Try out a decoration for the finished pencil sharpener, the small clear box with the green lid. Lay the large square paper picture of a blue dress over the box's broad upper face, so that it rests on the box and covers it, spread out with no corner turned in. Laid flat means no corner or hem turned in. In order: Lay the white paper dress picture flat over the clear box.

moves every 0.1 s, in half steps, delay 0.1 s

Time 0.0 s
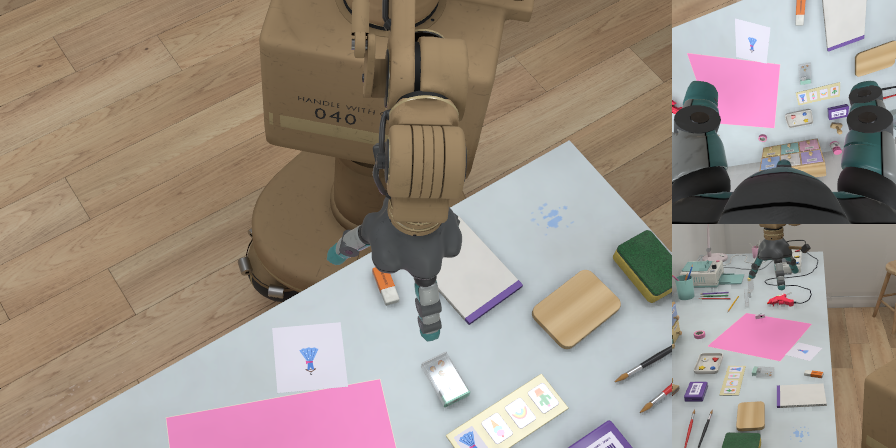C559 R524754391500600500597500478133t500420620i570540620m430540620e527664493

hold
R496504500497506498500t500504500i497498500m503498500
R488512500494514494500t500507500i494496500m506496500
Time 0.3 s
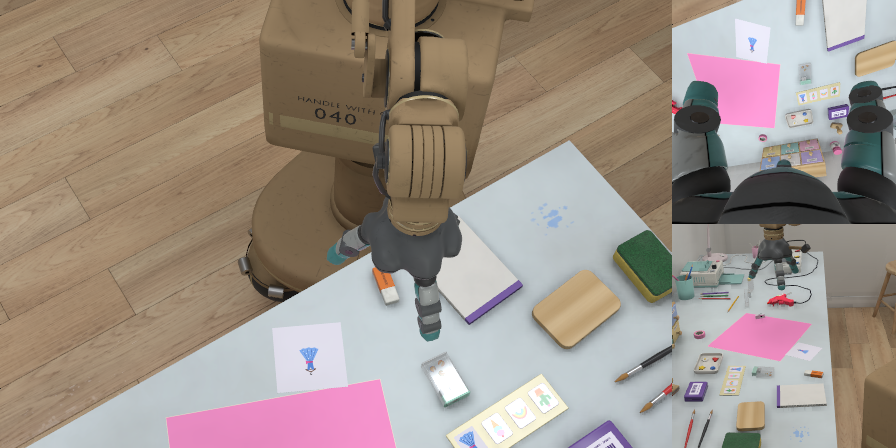C559 R524754391500600500597500477133t500420620i569540620m431540620e527664493

R480520502490522489500t500510500i491495500m509495500
R473528503486528489500t500511499i491495499m509495499
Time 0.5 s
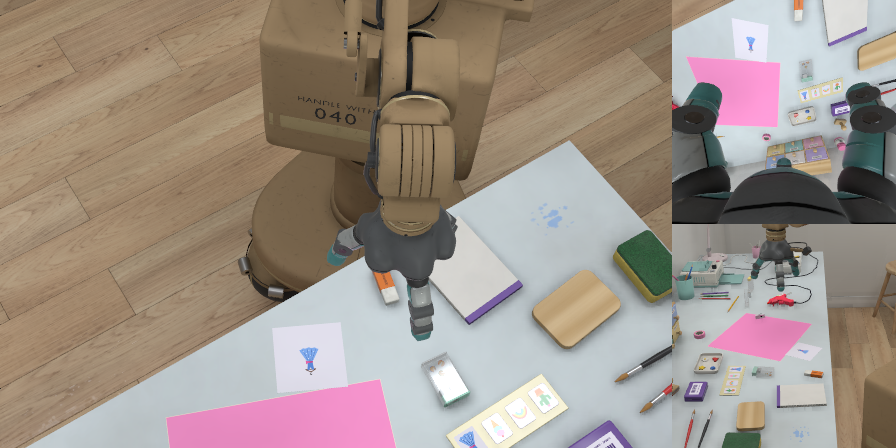C559 R523756391503600497596496471129t500425620i565537620m435537620e527664493

R467532504486530489500t500511499i491495499m509495499
R467534504487530487500t500511499i491495499m509495499
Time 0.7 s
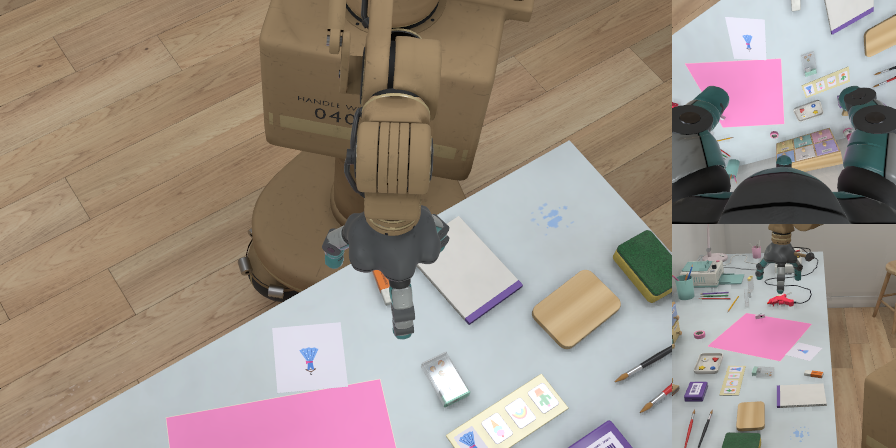C559 R519759392506599491591490461116t500432620i559534620m441534620e526664494

R468536502487530487500t500511500i491495500m509495500
R468536502487530487500t500511500i490494500m510494500
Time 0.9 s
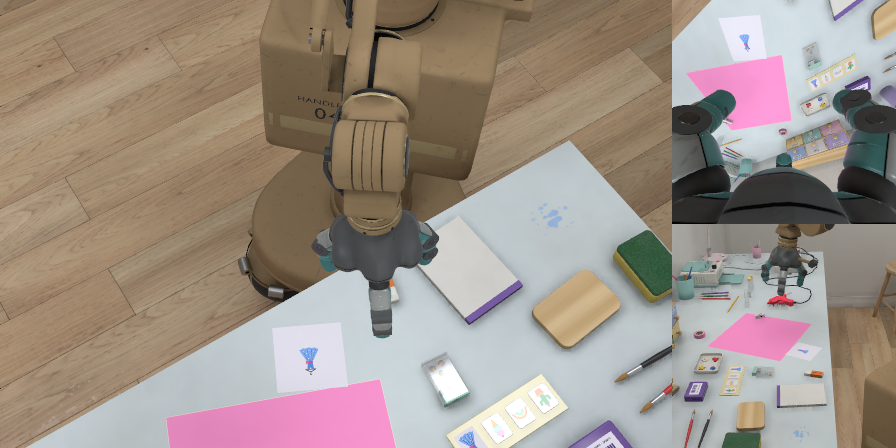C559 R516763392510598485586484451104t500438619i554531619m446531619e524664495

R469536500486530489500t500511500i490494500m510494500
R469536500486530489500t500512500i490494500m510494500
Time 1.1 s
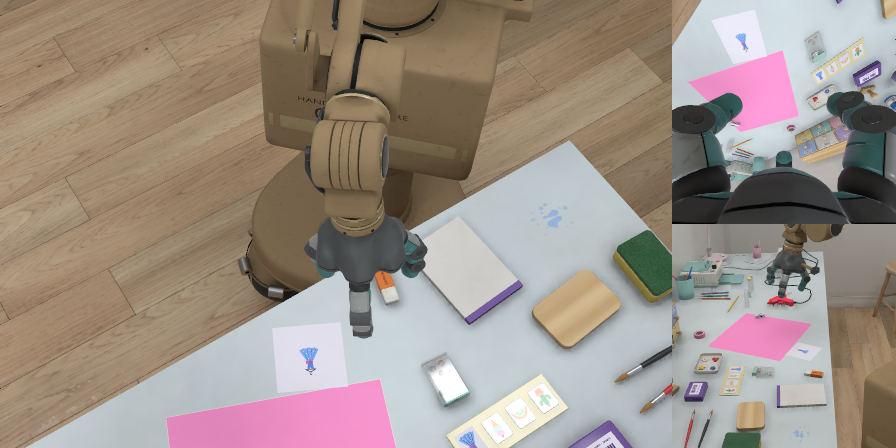C559 R513767392512597478579477443092t500445619i549528620m451528620e522664494

R470536503485532486500t500512500i490494500m510494500
R472536504485530486500t500512500i490494500m510494500
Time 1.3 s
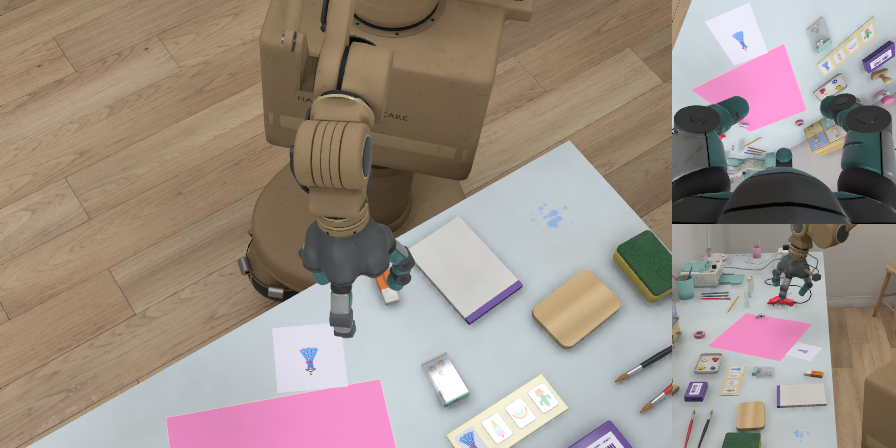C559 R509771392514595472571470436079t500451619i544525620m456525620e521664494

R471538502486530489500t500512500i490494500m510494500
R474538501486530489500t500512500i489494500m511494500
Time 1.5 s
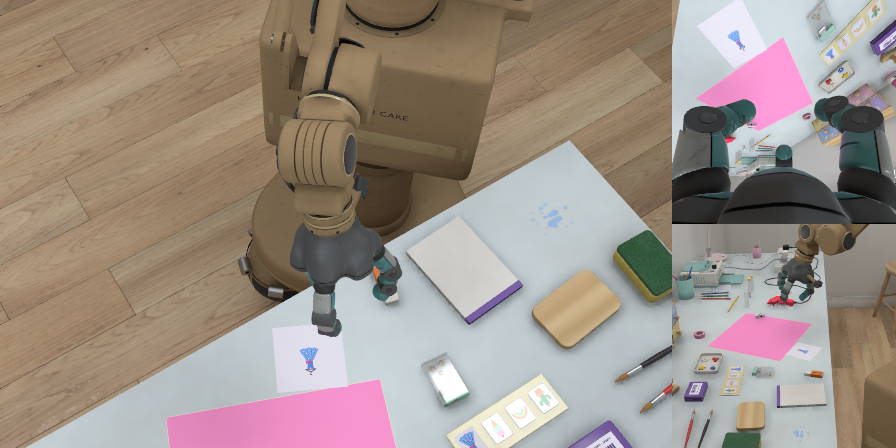C559 R506776392515592464561463430066t500458619i538522620m462522620e519665493

R474538501487530487500t500511500i489494500m511494500
R475540504487530487500t500505500i493496500m507496500
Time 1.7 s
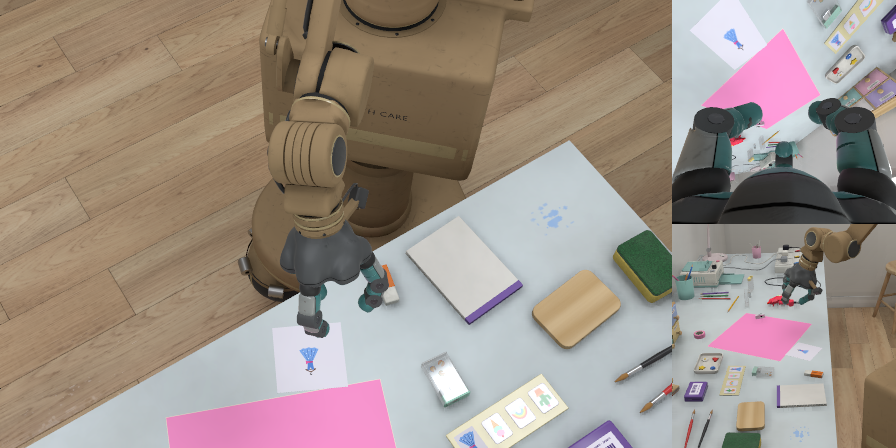C559 R504780392514589458551457426053t500465620i533519620m467519620e518666491

R476542502487532487500t500504500i495497500m505497500
R478542501487530487500t500502499i497498498m503498498
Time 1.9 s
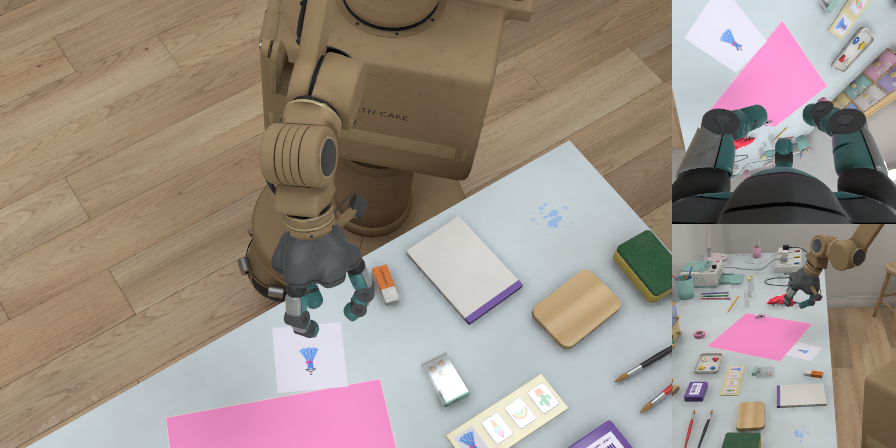C559 R501785392514586451540450423043t500469620i528516620m472516620e516667488

R483540501487530487500t500507497i492495496m508495496
R486538503486530489500t500501499i498499499m502499499
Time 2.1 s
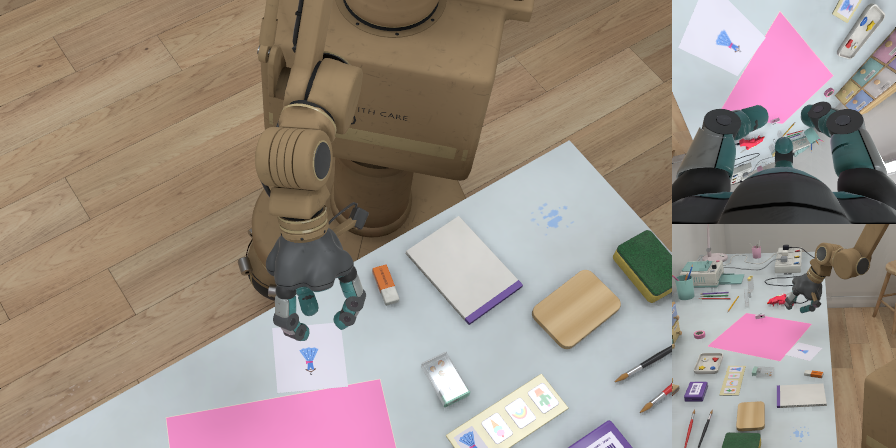C559 R498789392512583445528445422040t500471619i526515619m473515619e513670485

R493532503487528490500t500503499i495497498m505497498
R496526502490524489500t500505498i492496496m508496496
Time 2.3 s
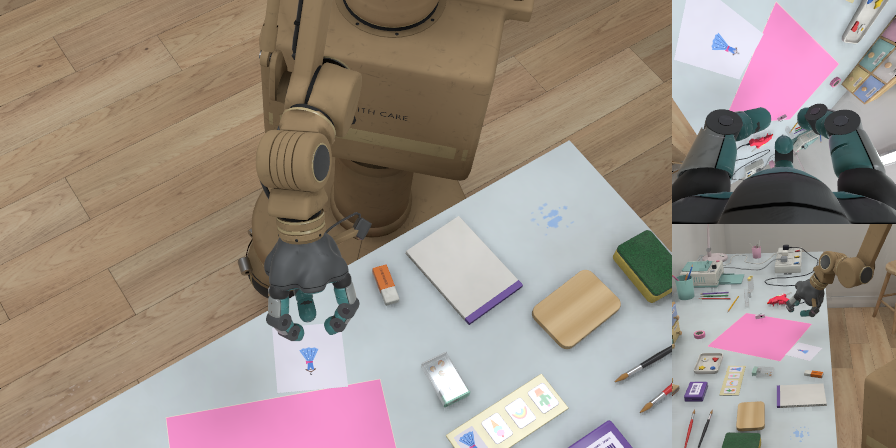C559 R497793393509579440517439422034t500473618i524514618m476514618e512672481

R497518501494516494500t500506497i491495495m509495495
Rt500496502i504502503m496502503
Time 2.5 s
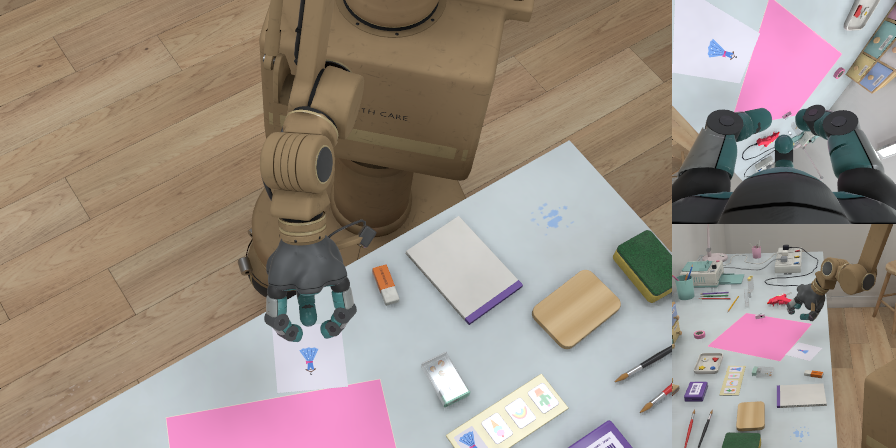C559 R497796393507577436508436423026t500476617i520512616m480512616e511674478

R502500501500502500500t500494503
R502498501
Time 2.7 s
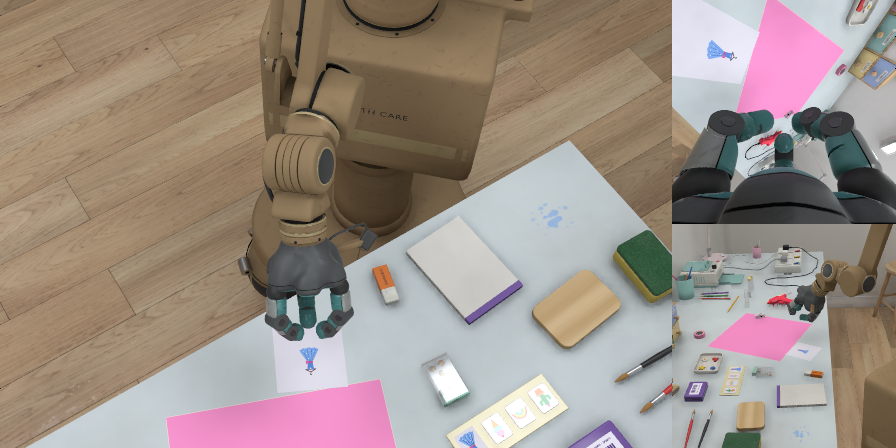C559 R497796392506577436507436424026t500475617i519511617m481511617e511675477

hold
R500504500
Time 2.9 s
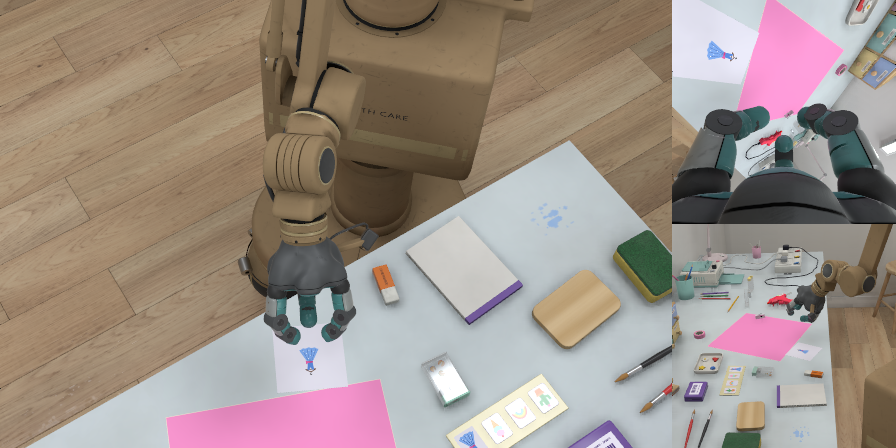C559 R497796392505577436507436424035t500471619i524514619m476514619e511675477

R500516500e500516500
R500530500e500532500
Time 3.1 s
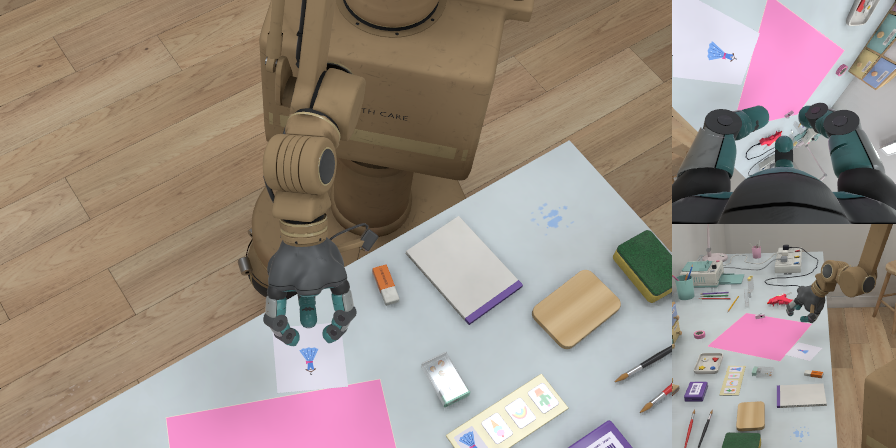C559 R497797393506577436507436424037t500471619i525514620m475514620e511675477

R500542500e500544500
R500552500e499550495
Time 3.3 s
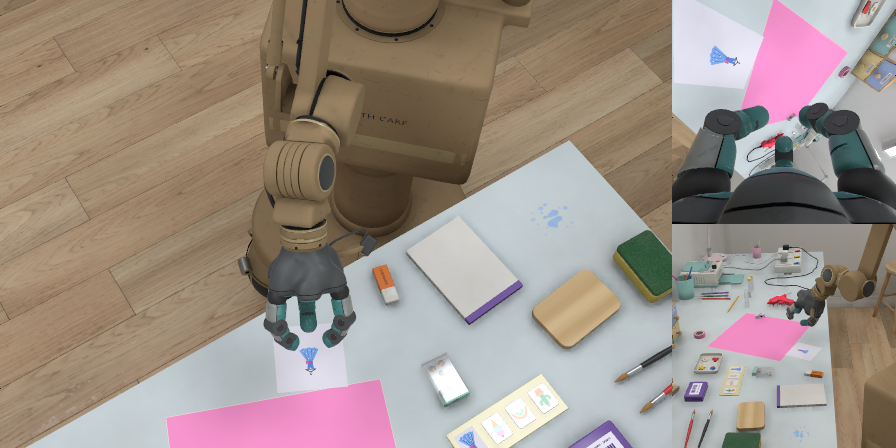C559 R497801392506577436507436424037t500471619i525514620m475514620e511679477

R500548500e497546493
R500544500e498542496
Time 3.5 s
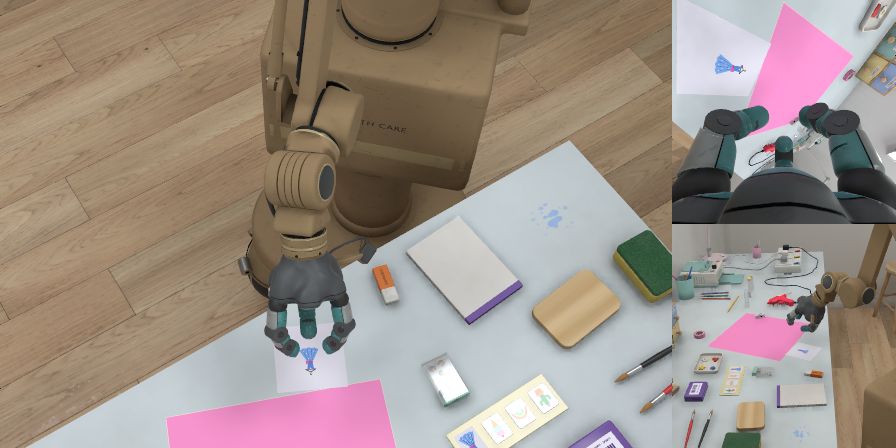C559 R497807392506577436507436424037t500471619i525514620m475514620e510684476

R501536503e499538502
R499538502e501540503
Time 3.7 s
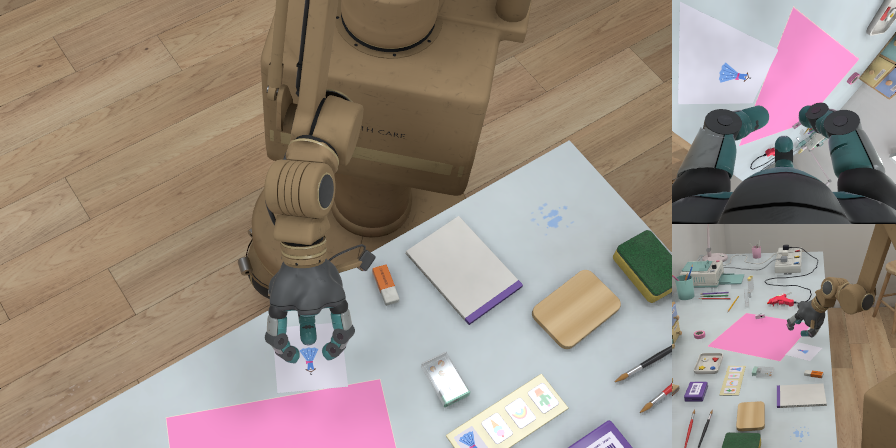C559 R497812392506577436507436424037t500471619i525514620m475515620e510689476

R500542500e500544500
R500544500e500544500
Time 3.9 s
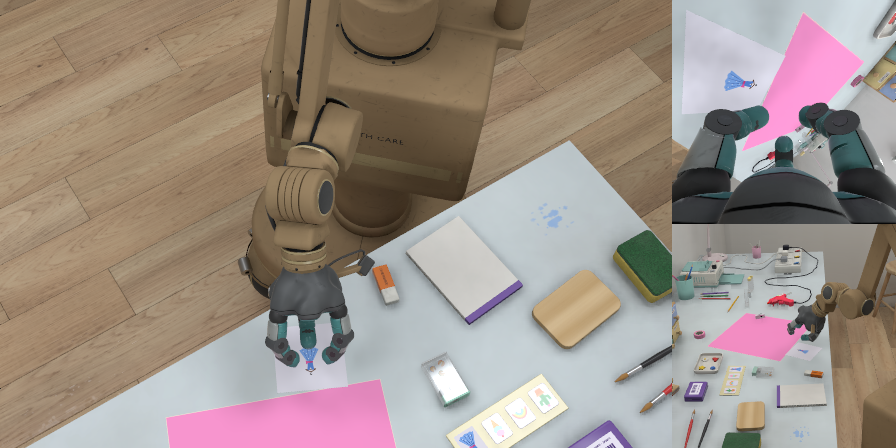C559 R497816393506577436507436424037t500471619i525514620m475515620e510693476

R500538500e501538503
R500524500e502528508
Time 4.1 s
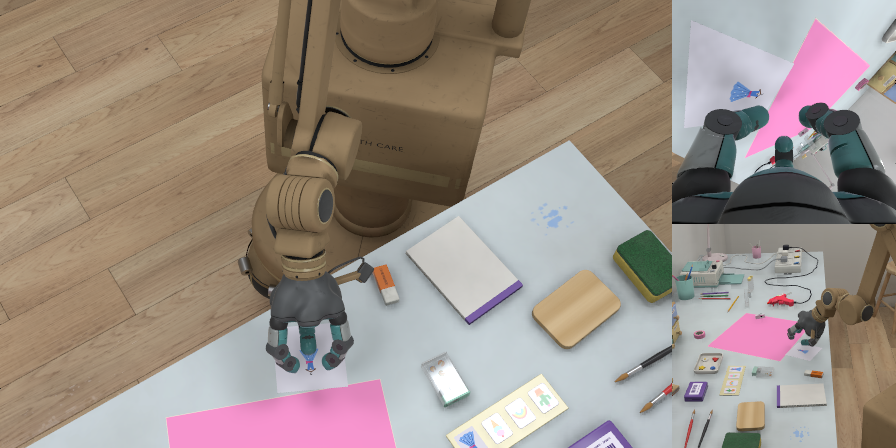C559 R497821393506577436507436424037t500471619i525514620m475515620e510698476

Re505514512
hold
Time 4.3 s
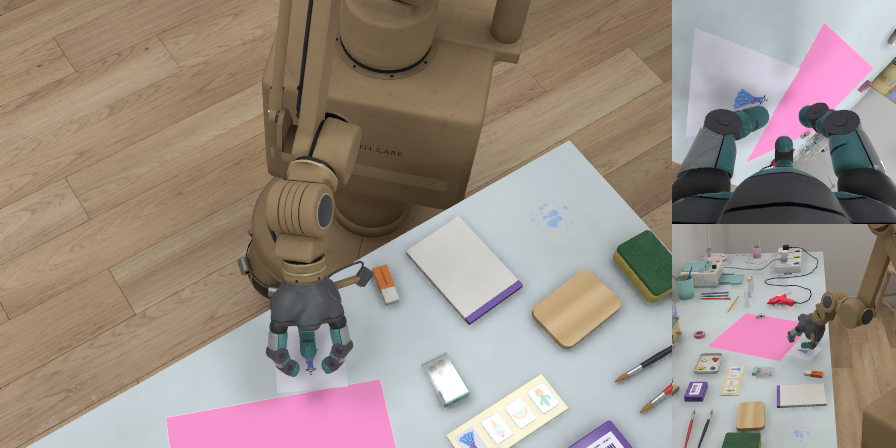C559 R497823392506577436507436424037t500471619i525514620m475515620e510701477

hold
hold
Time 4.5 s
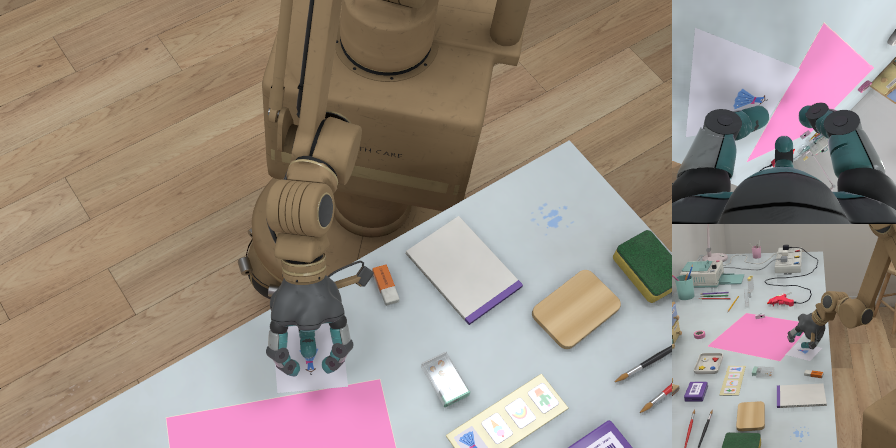C559 R497823393506577436507436424037t500471619i525514620m475515620e511702478

hold
R500502500
R500504500
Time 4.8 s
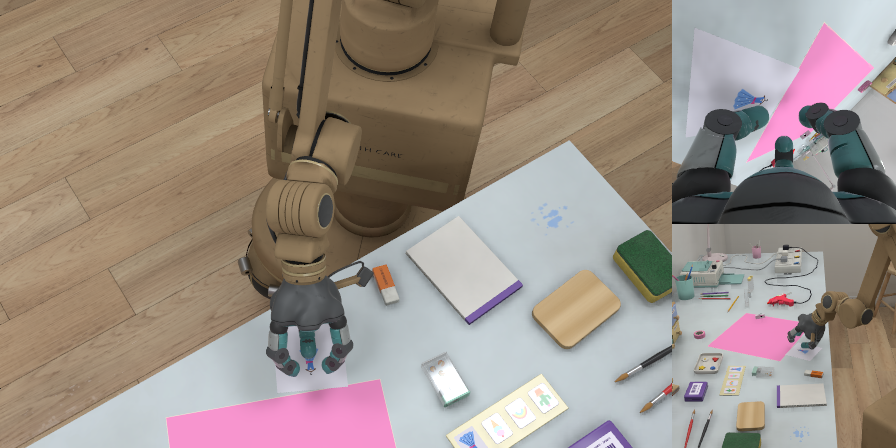C559 R497823392506577436507436424037t500471619i525514620m475515620e511702478

R499508502
R499508502
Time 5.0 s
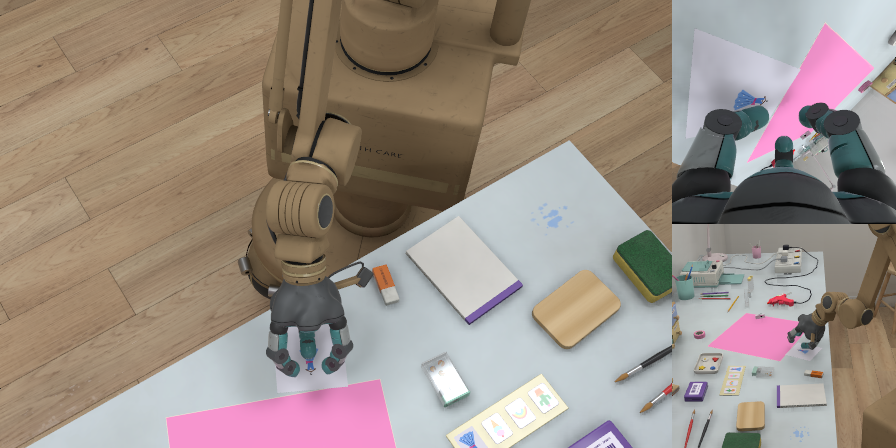C559 R497823392506577436507436424037t500471619i525514620m475515620e511702477

R500508500
R500510500
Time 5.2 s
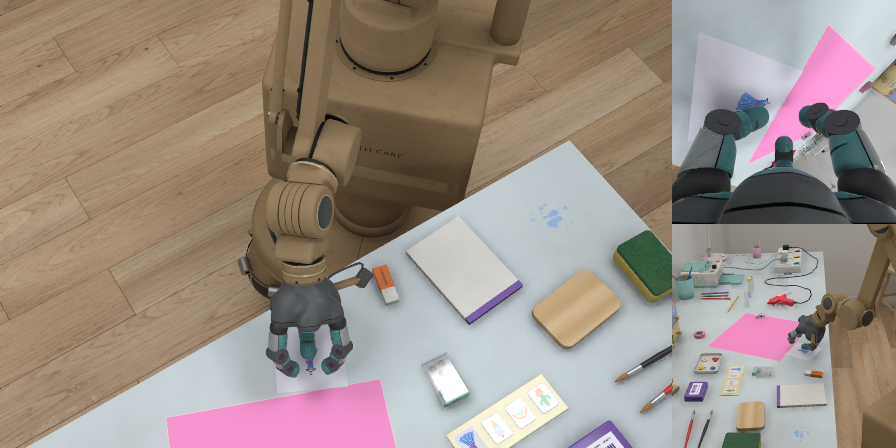C559 R497824393506577436507436424037t500471619i525514620m475515620e510703476

R500510500
R500508500
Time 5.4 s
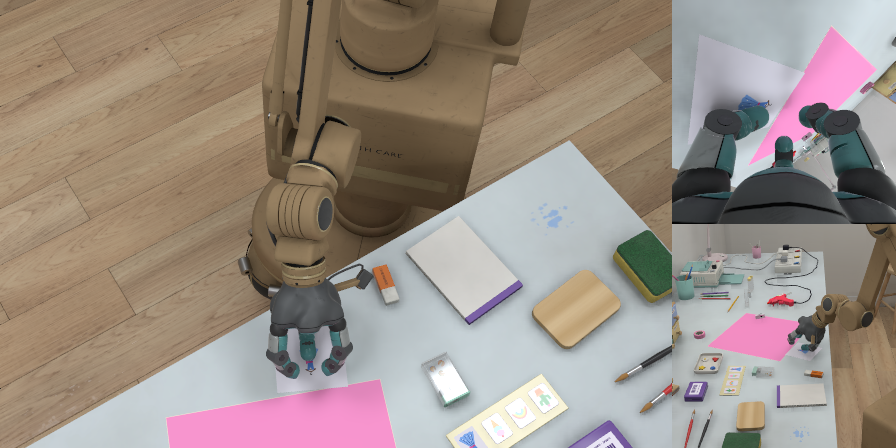C559 R497825393506577436507436424037t500471619i525514620m475515620e510704476

R500506500
R500506500
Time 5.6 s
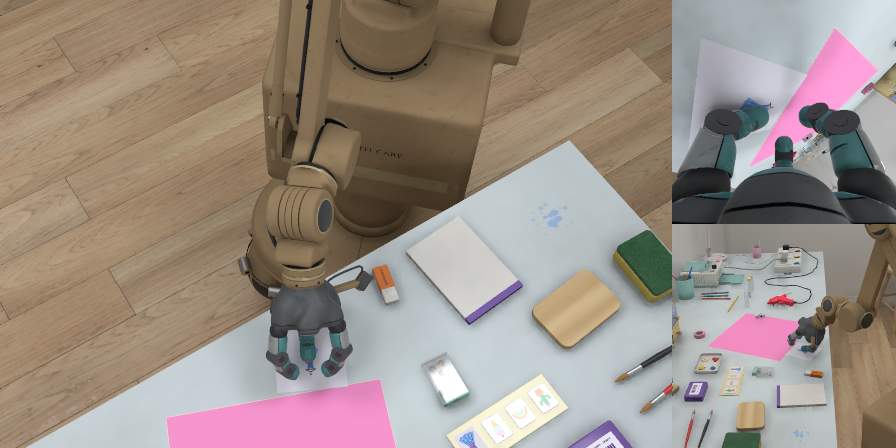C559 R497826392506577436507436424037t500471619i525514620m475515620e510704475

R500506500
R500508500
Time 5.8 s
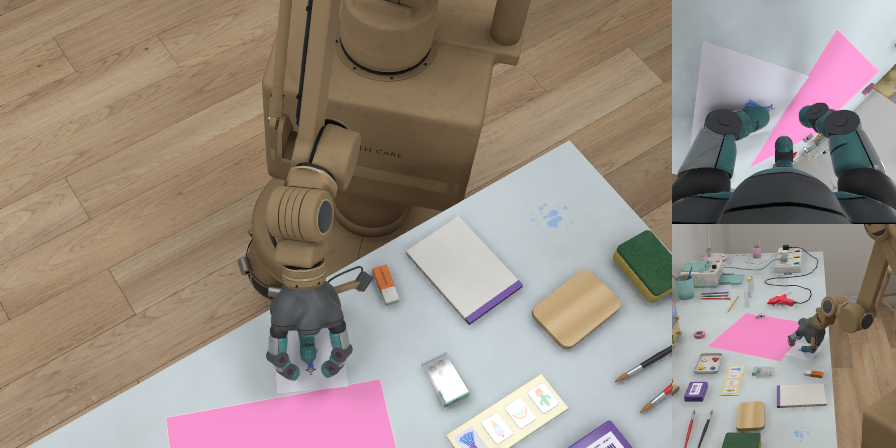C559 R497827393506577436507436424037t500472619i525514620m475515620e510705474

R500498500
R499496497t500496502
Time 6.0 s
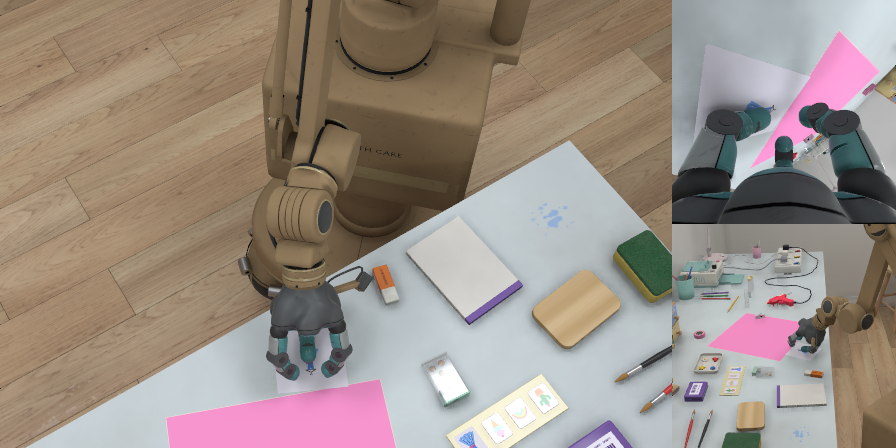C559 R497827393505577436507436423035t500474618i525514620m475515620e509705474

Rt500496502
Rt500498501
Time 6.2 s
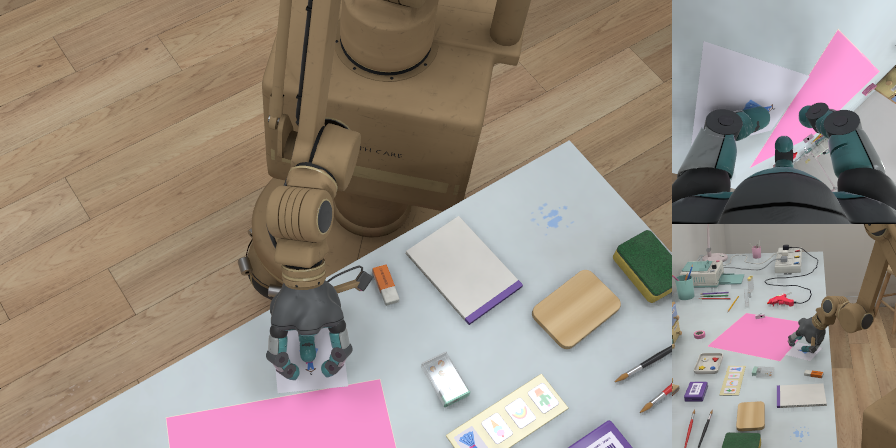C559 R497827393506577436507436423037t500472619i525514620m475515620e510705474

Rt500498501
R500502500t500497501
R499502502498498499500
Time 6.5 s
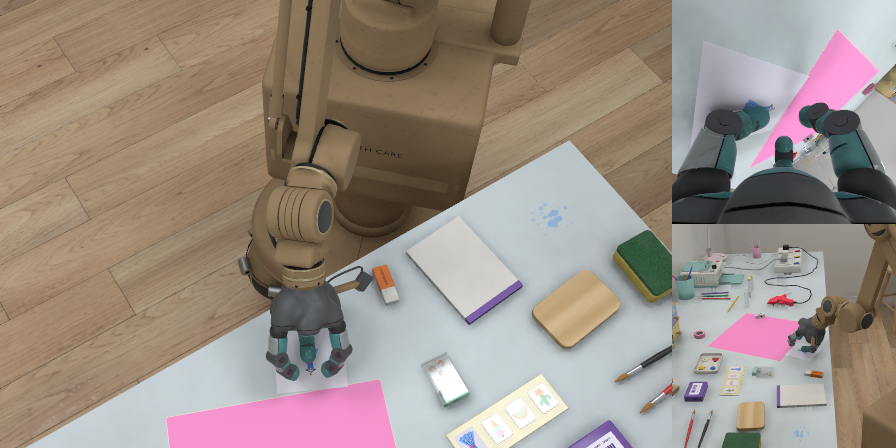C559 R497827393506577436507436423037t500472619i525514620m475515620e510705474

R490502506498488499500
R479502511500478500500
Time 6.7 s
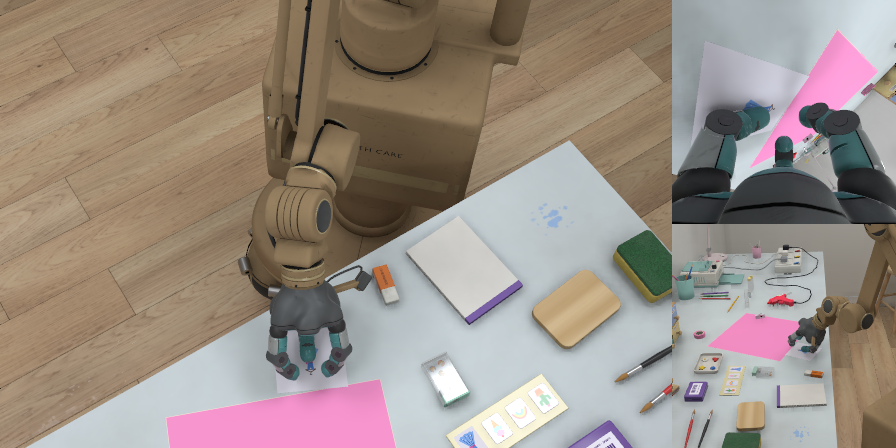C559 R497827393507576436508436424037t500472619i525515620m475515620e509705474

R469502517500472500500t500496502
R464502521500468500500
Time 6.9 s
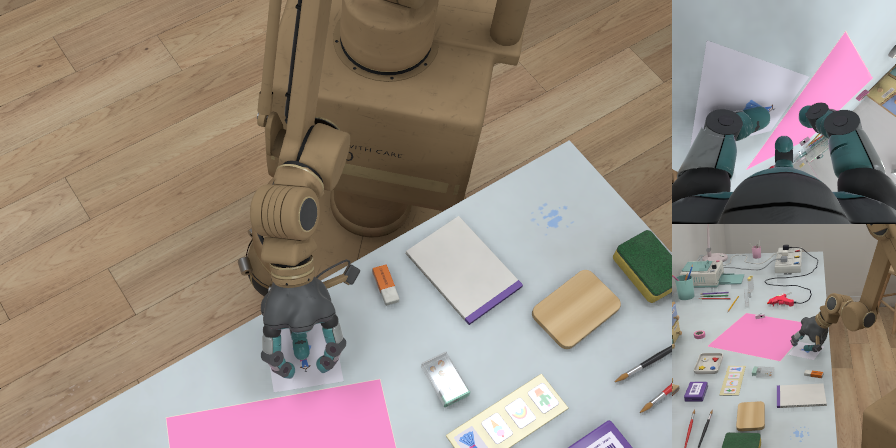C559 R494827394513577437515436425037t500472619i525515620m475515620e507705475

R460502525500466500500t500495502
R460502525500464500500
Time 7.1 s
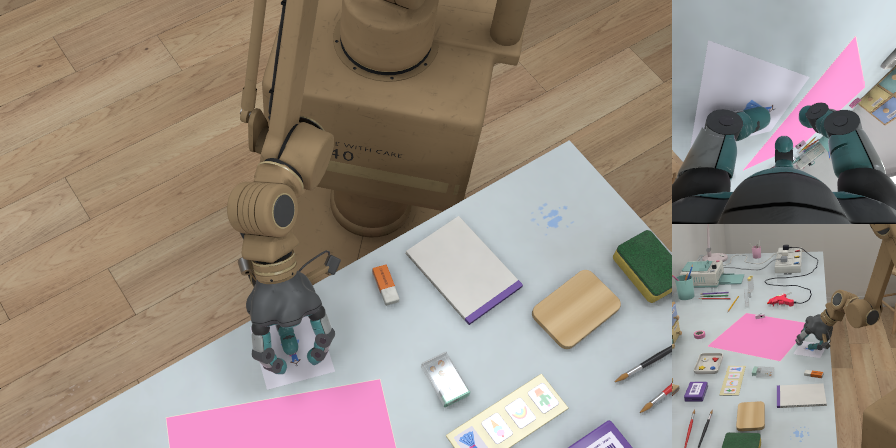C559 R490827397520577439524436427036t500473619i525515620m475515620e503705476

R460502525500464500500
R462502524500466500500t500494503
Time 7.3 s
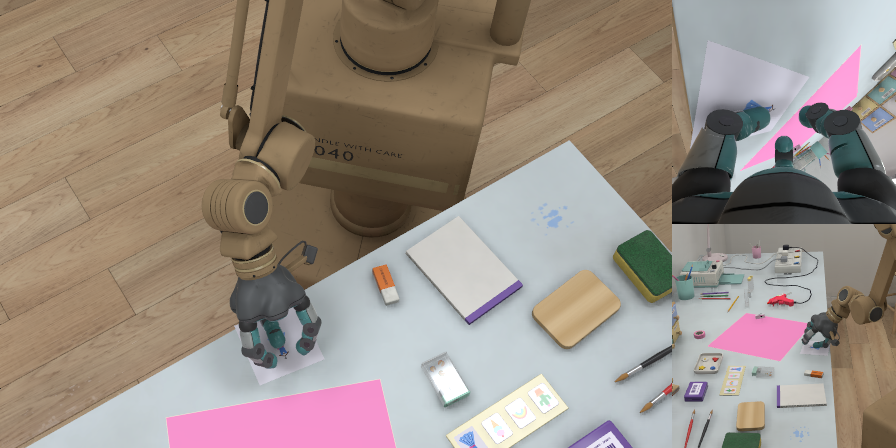C559 R486827399528577442533436431036t500472619i525515620m475515620e499706477

R470500519498472499500
R478498513498478499500t500493503
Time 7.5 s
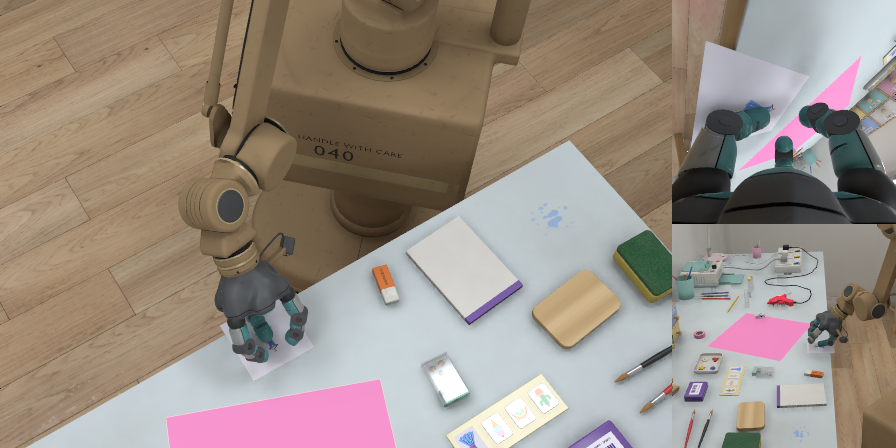C559 R482827402535577446541436435037t500472619i525515620m475515620e495707478

R489488507500488500500t500493502
R492478509
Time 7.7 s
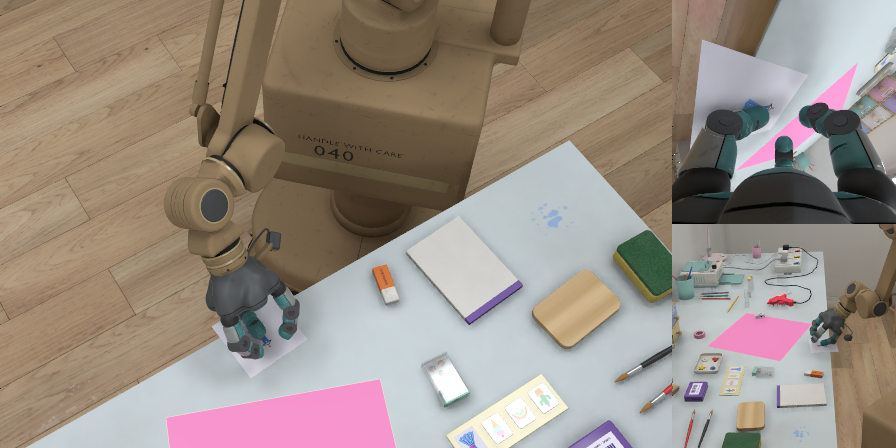C559 R480826403539576448545435438038t500470620i525515620m475515620e493708479

R479476532499498502500t500498500
R463480555t500503499
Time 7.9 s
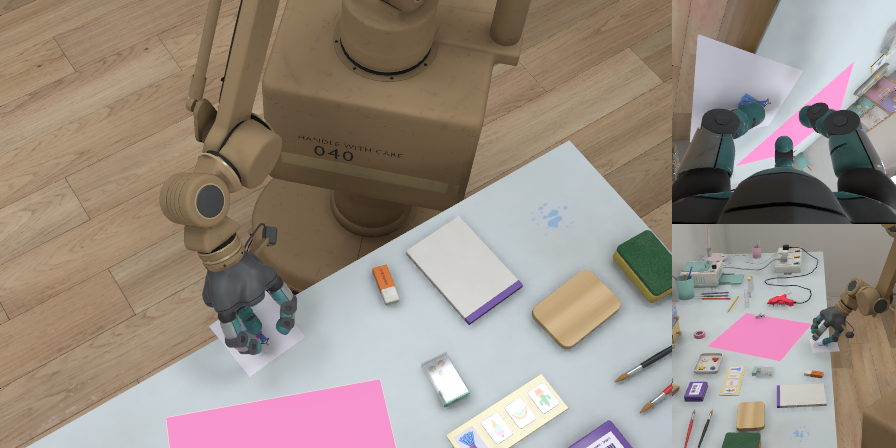C559 R480824404539577449546436439041t500466621i525515620m475515620e494706481

R454490566t500504499
R460500560t500504499
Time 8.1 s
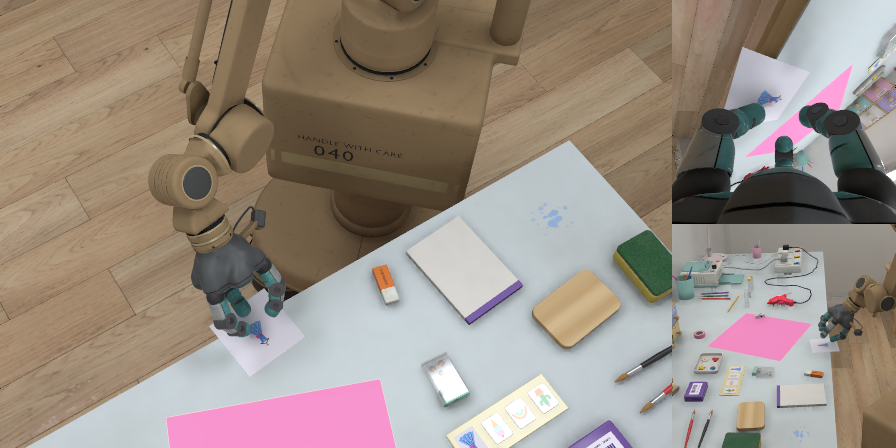C559 R475822411539576448546436439040t500467621i525515620m475515620e492704484

R477502535
hold
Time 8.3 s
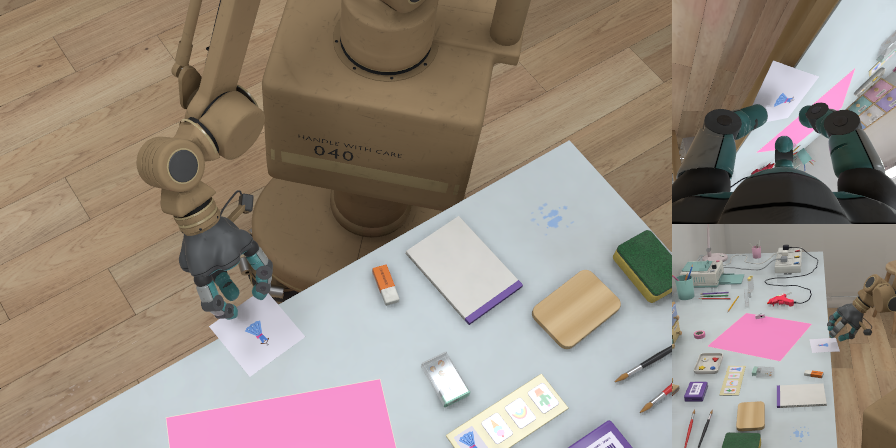C559 R471822417539576448546435439038t500470620i525515620m475515620e490703488

R500500500
hold
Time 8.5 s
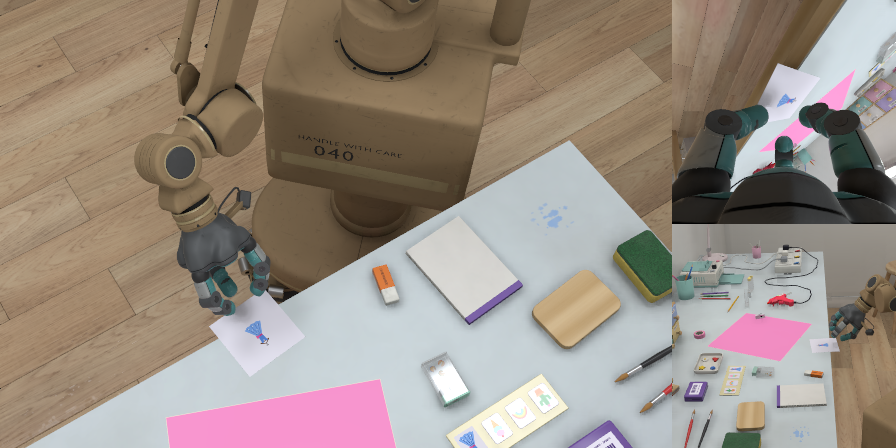C559 R471822417539576448546436439038t500470620i525515620m475515620e489703488

R499504502
R496524502
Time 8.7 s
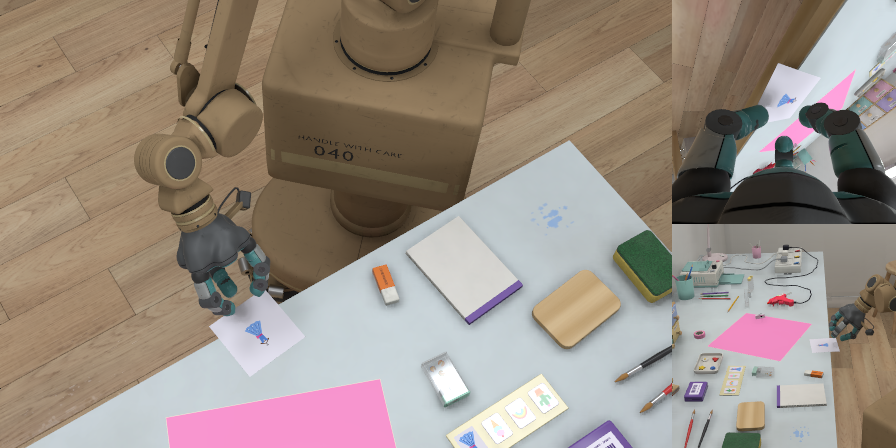C559 R470822417539576448546436439038t500470620i525515620m475515620e489703488

R495542501501500498500
R498548499
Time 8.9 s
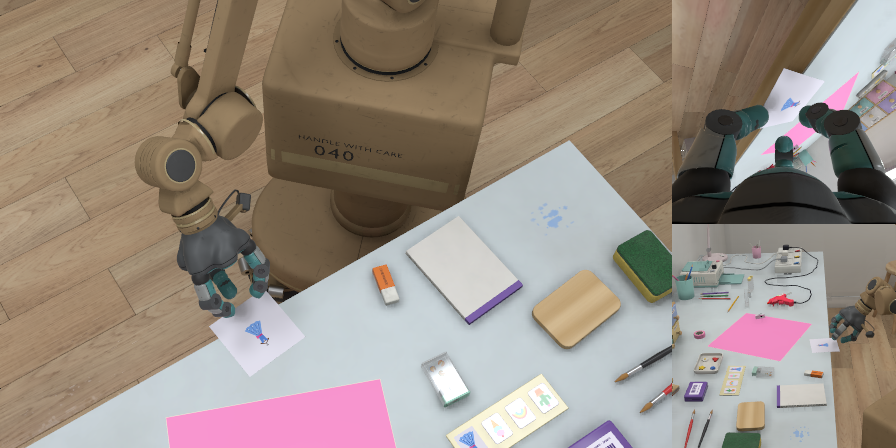C559 R470826418539576448546435439038t500470620i525515620m475515620e488705487

R506542494
R515524483
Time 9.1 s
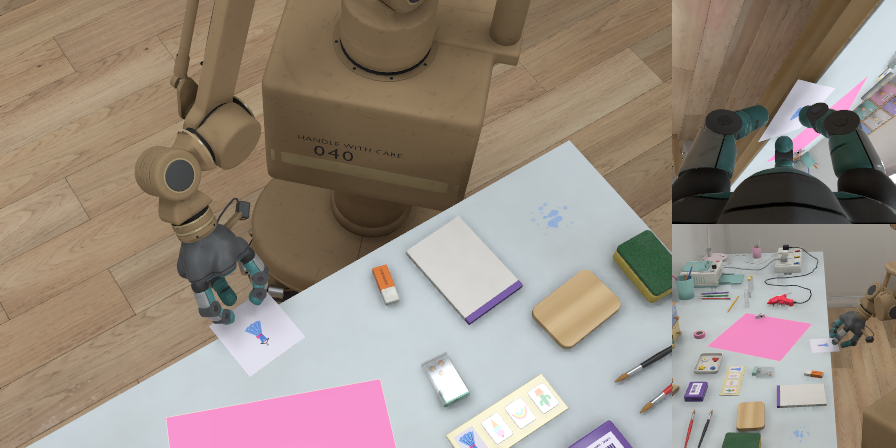C559 R470831417539576449546435439038t500470620i525515620m475515620e485709484

R518508474
R520498475
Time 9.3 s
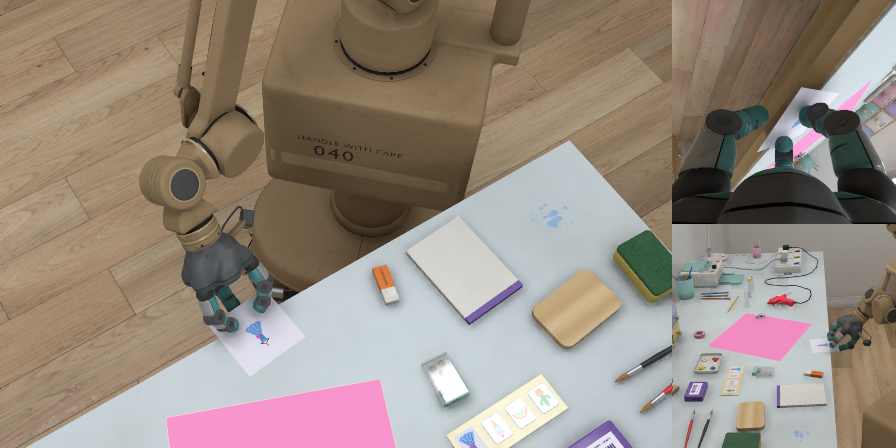C559 R471833415539576449546435439037t500470620i525515620m476514619e484711481

R519496479t500503500i498499500m500500501
R508490491497500498500t500503498i497498498m502499499
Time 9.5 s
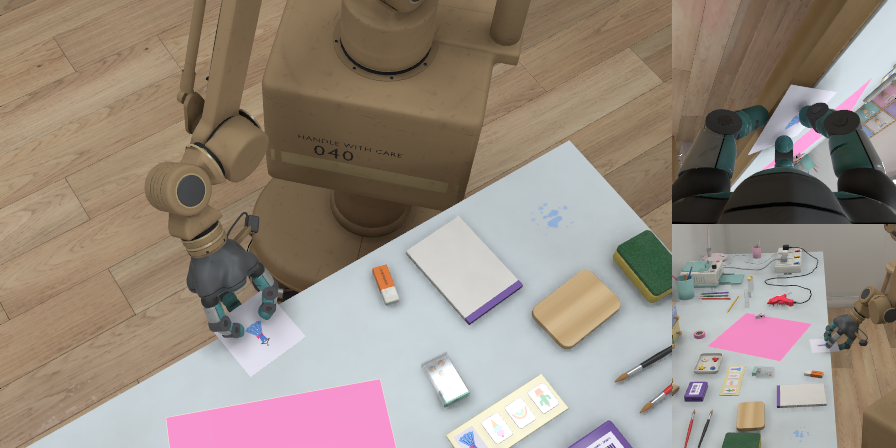C559 R474833413539576449546436439037t500471620i525515620m476514619e485711480

R499484502491500495500t500504498i496498498m503498498
R495480504489500491500i496498498
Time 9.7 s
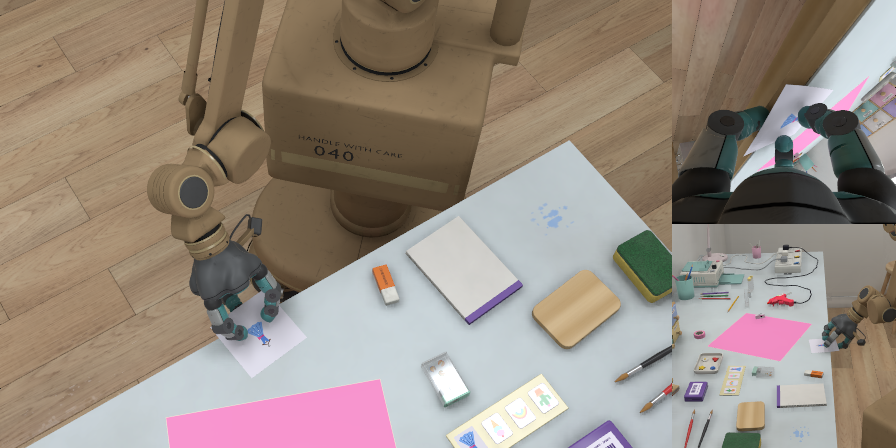C559 R474831412540575447545434440034t500473619i524514619m477514619e486711480

R496482502487500490500t500503501i498499501m502499501
R498484503487500490500i498499501
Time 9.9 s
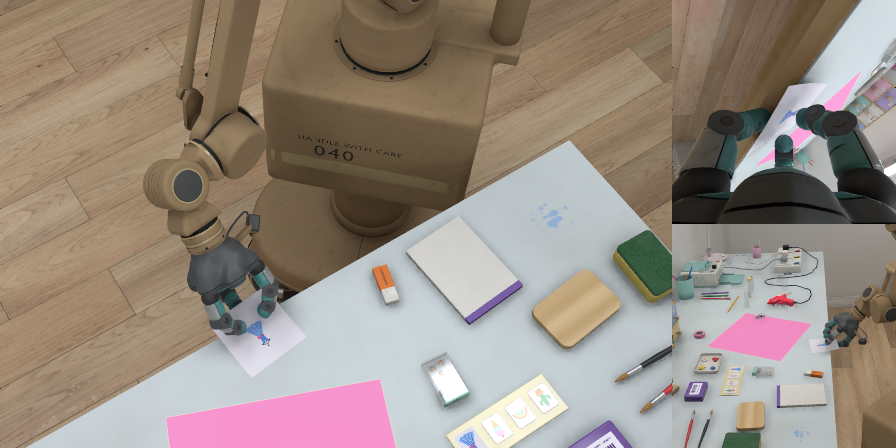C559 R474829412542571444543430443030t500474618i522512618m478513618e485711481

R499484502487500490500t500503501i498499501m503498501
R499486502487500490500t500505500i496498500m504498500
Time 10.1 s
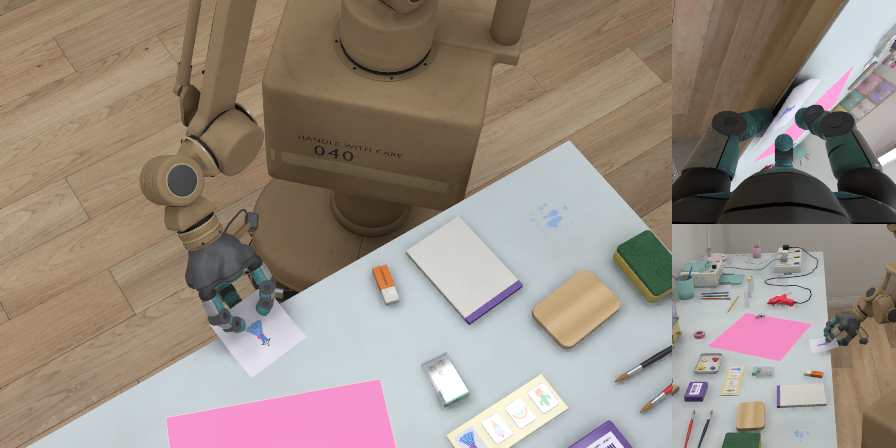C559 R474828413545567441540426446028t500476620i521512619m478512619e484711482

R499488502487500490500t500505500i495497503m505497502
R500490500489500491500t500505500i495497503m505497503
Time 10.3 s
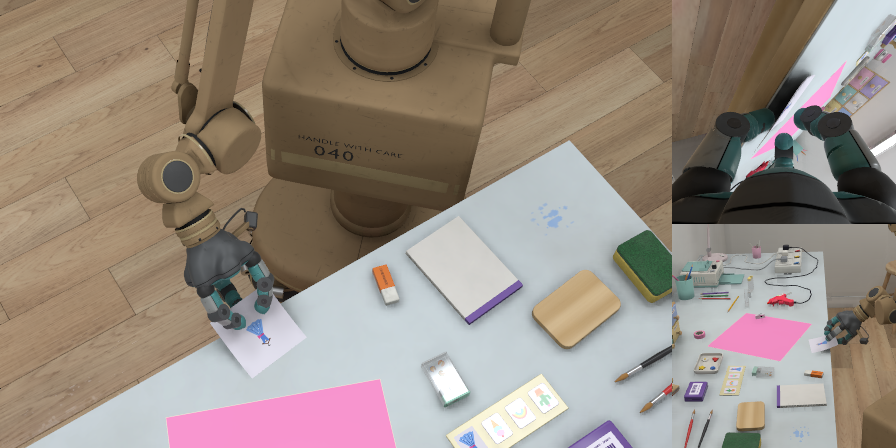C559 R474826413547563438537422450024t500478620i520511620m480511620e483712482

R500494500491498495500t500505500i494496501m506496502
Rt500502499i495497498m505497499
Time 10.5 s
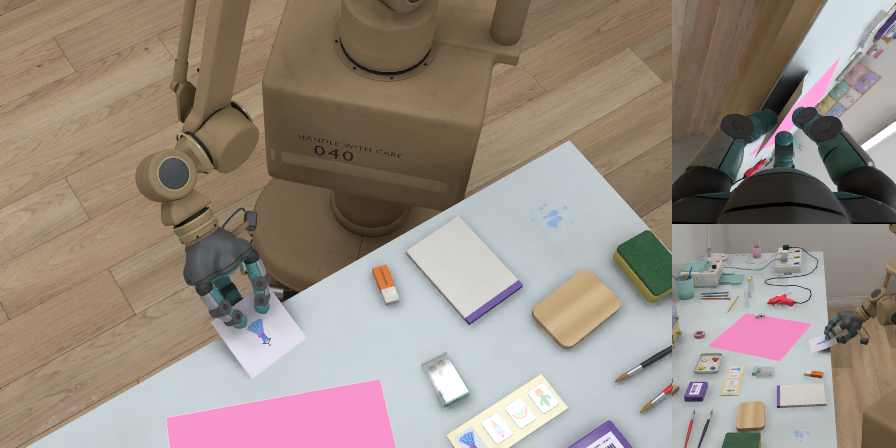C559 R474825413549559436535419453020t500481620i518510623m482510623e482712482

R500498500498500499500t500502498i494496497m507496497
Rt500502500i498499499m503498499
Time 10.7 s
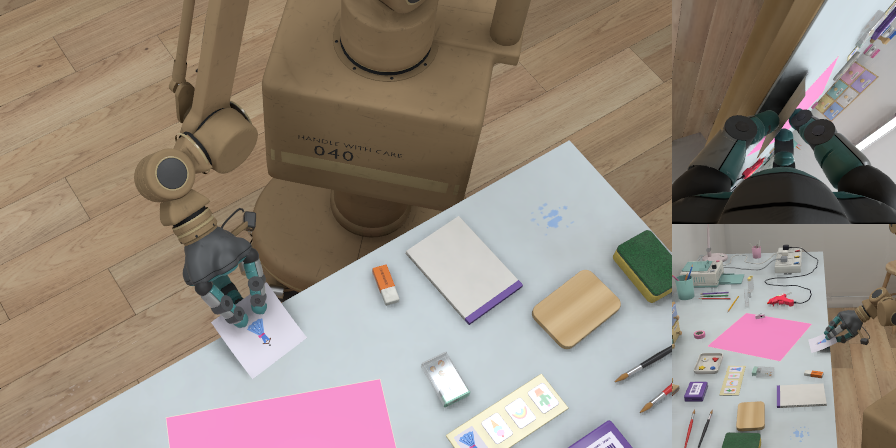C559 R474825413550558435535418454013t500483619i514508622m485508622e481713482

Rt500504501i498499500m502499500
hold
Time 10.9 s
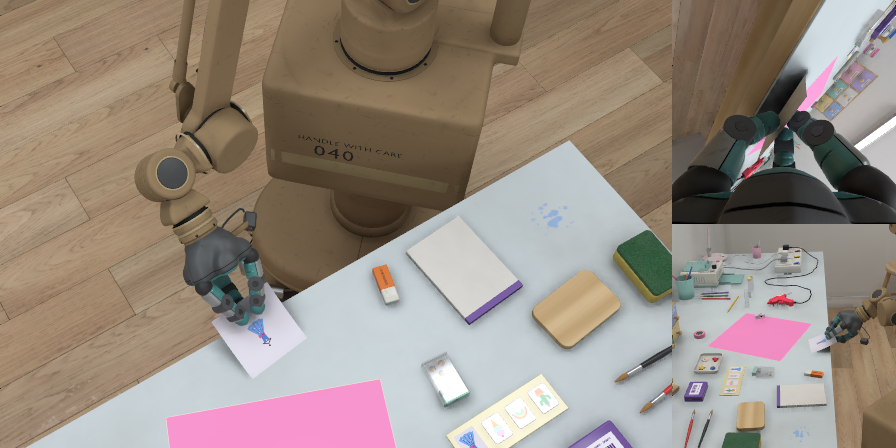C559 R474825413550558435535418454010t500484619i513507621m487507622e481713482

Rm502499499
hold
